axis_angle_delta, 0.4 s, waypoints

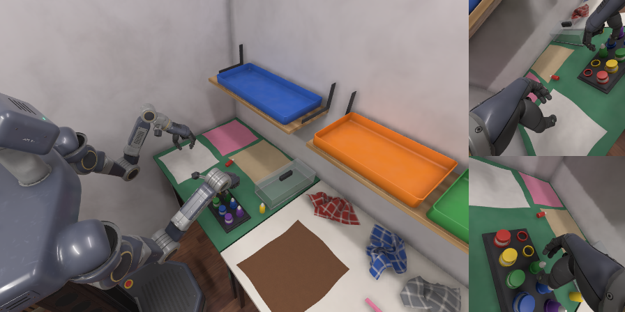R 529 -3 78, -2 2 -100, 79 62 0, 40, tips 15 19 125, 24 74 125, 6 75 125, -10 40 66, -21 39 60. L 480 272 172, -1 0 -100, -94 34 0, 33, tips 15 -22 124, 24 -70 125, 6 -70 125, -10 -40 66, -21 -39 60. Base. Camera 233 -584 915, 37 62 -69, 82 -56 -6

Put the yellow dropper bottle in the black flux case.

right position: 0.3 -0.3 3.9; rotation: 0.00 -0.01 -1.00 2.8; gripper: 4.0; thumb: 0.0 0.0 0.0; index: 0.0 0.0 0.0; middle: 0.0 0.0 0.0; ring: 0.0 0.0 -0.1; little: 0.0 0.0 0.0
left position: 0.0 0.0 0.0; gripper: 3.3; index: 0.0 0.0 0.0; middle: 0.0 0.0 0.0; little: 0.0 0.0 0.0
base: 0.0 0.0 0.0
